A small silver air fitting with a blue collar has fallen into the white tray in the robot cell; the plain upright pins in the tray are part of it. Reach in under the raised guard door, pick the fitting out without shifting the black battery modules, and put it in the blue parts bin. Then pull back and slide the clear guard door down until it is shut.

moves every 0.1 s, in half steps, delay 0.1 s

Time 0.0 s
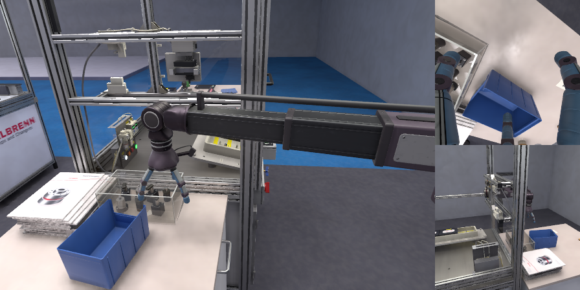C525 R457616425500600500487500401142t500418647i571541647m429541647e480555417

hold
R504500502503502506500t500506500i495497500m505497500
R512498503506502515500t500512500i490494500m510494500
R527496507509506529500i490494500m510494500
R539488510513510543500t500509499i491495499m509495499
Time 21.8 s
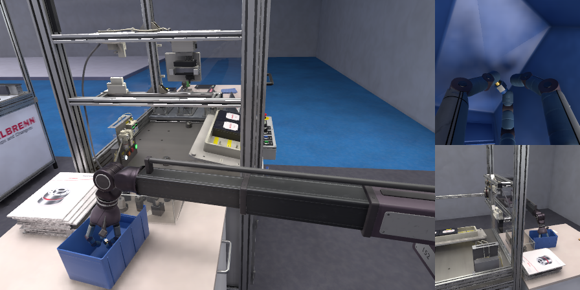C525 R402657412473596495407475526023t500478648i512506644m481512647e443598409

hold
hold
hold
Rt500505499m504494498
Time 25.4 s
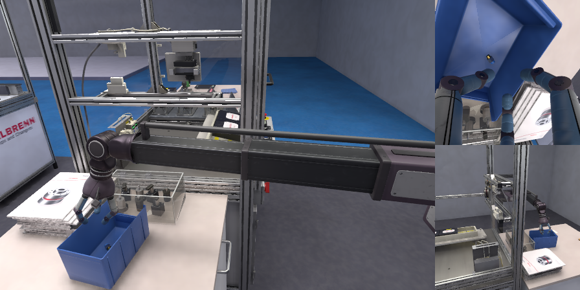C525 R402629412471596495407473526045t500470646i526515647m474515646e444571409

R500426500e500438500
R500426500e500438500
R500426500e500438500
R500426500e500438500
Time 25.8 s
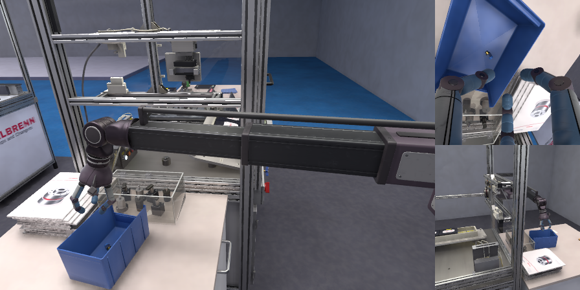C525 R402619412471596495407473526045t500470646i526515647m474515646e444561409

R500428500e500438500
R500426500e500438500
R500428500e500438500
R500428500e500438500
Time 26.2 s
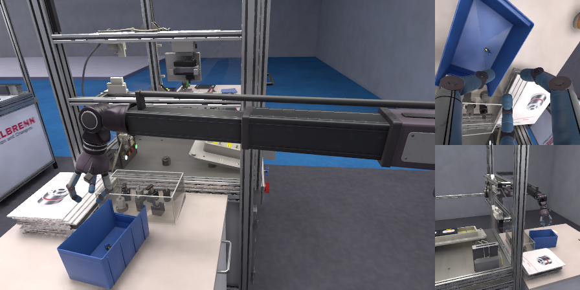C525 R402609412471596495407474526045t500470646i526515647m474515646e444551409

R500428500e500438500
R500428500e500438500
R500426500e502438500
R500428500e500438500
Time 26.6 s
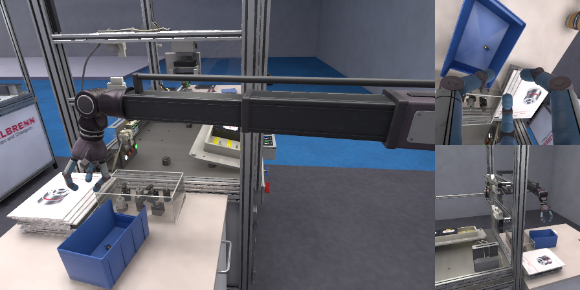C525 R402599412471596495407474526045t500470646i526515647m474515646e444541409

R500430500e500438500
R500436500e496438498
R500444500e494442499
R500456500e496454498
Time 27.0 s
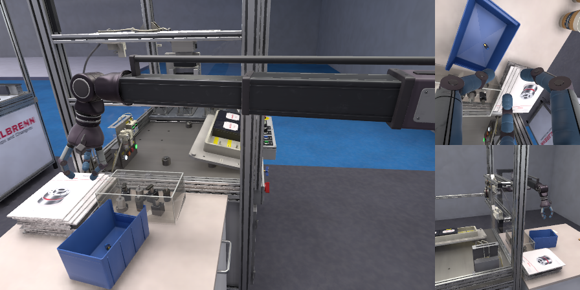C525 R402589412472596495407474526045t500470646i526515647m474515646e444531409

R500470500e498470500
hold
hold
hold
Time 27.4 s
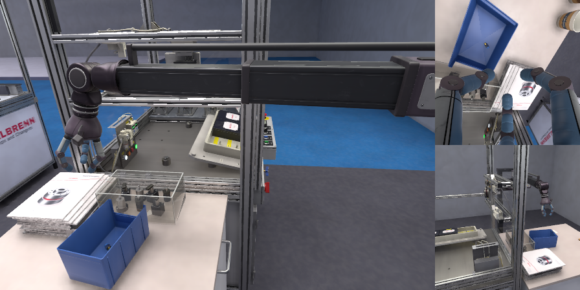C525 R402584412473596495407475526045t500470646i526515647m474515646e444525409

hold
R527494505499504506500t500495500i505502500m495503500
R557490510496506515500t500489500i509505500m491506500
R598482517492510523500i509505500
R625478522491514529500
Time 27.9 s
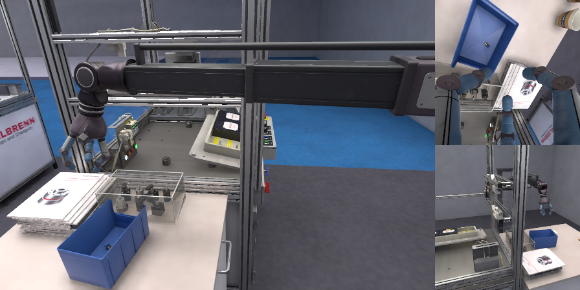C525 R407583413469595495409471529057t500463647i531518647m469518646e448525409

R642474527489516529500
R646474530489518529500
R648474530489516525500
R648474532488516523500
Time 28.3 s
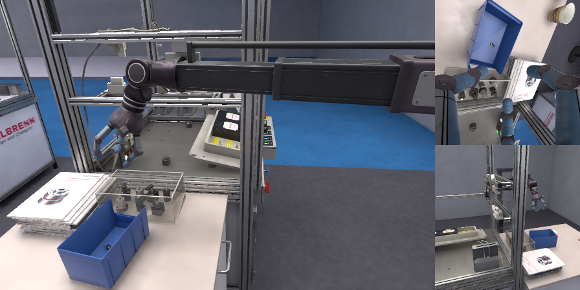C525 R428579417454588493417459538066t500459647i536520647m465521646e477525413

R648474532488516523500
R646474532490518521500
R647474534490518521500
R645474534488518519500
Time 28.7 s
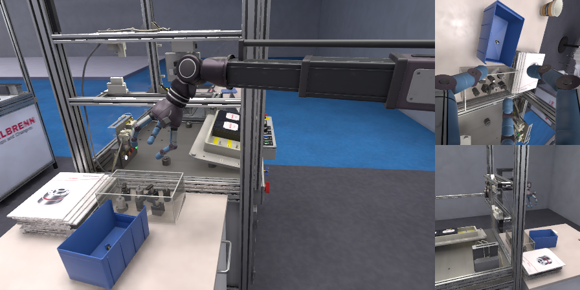C525 R451575422442581493426452548066t500459647i536520647m465521646e506525417

R645474538488518517500
R645476540488516517500
R645476540488516517500
R643476541486516518500
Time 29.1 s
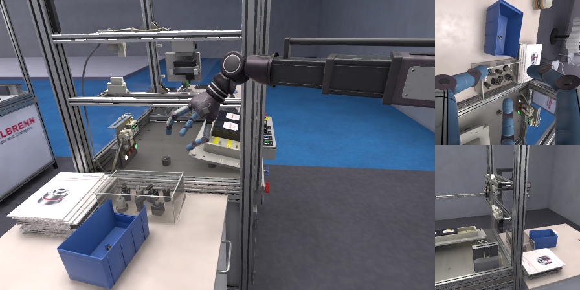C525 R474571428434575493436449558066t500459647i536520647m465521646e533525419

R644476543486518516500
R642476547486518516500
R640476549485518514500
R640476551485518514500
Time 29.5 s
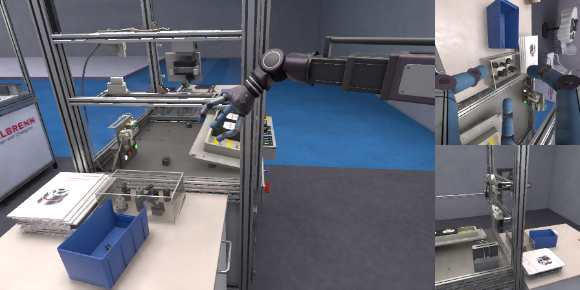C525 R497567435427568494447448567066t500459647i536520647m465521646e559525423

R639476555485518514500
R637476559485520514500
R636478564483520514500
R634478566483520512500
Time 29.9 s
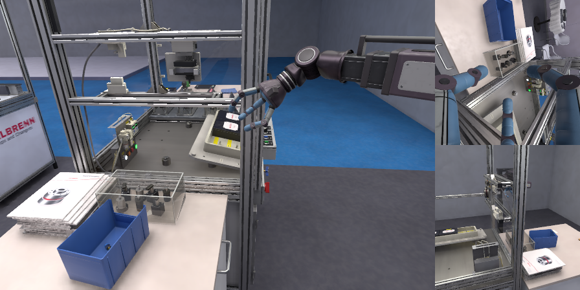C525 R518563444421561497458450576066t500459647i536520647m465521646e582525427

R630478570481520512500
R627480577481520512500
R622480583479520510500
R619482592479522510500
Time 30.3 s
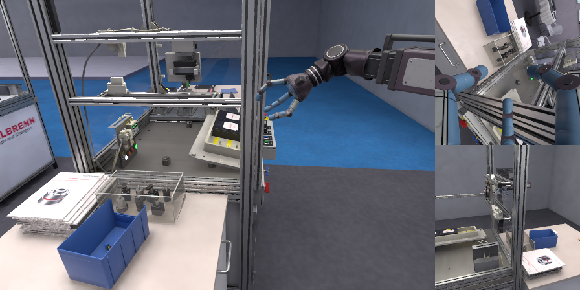C525 R539559455417555499470456585066t500459647i536520647m465521646e601525433

R609484599477522511500
R602484607477524509500
R588488619477524507500
R574492629474526505500
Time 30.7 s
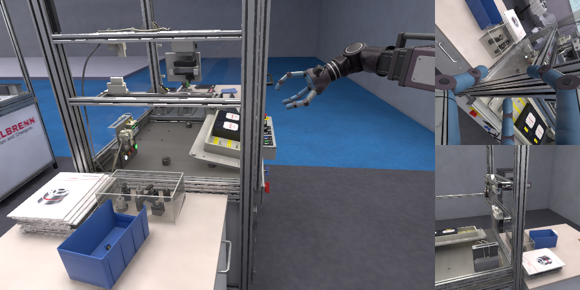C525 R556556471414551503483466593066t500459647i536520647m465521646e617525444

R557494637474526505500
R542496642472526503500
R532498645472528503500
R526500648470528503500
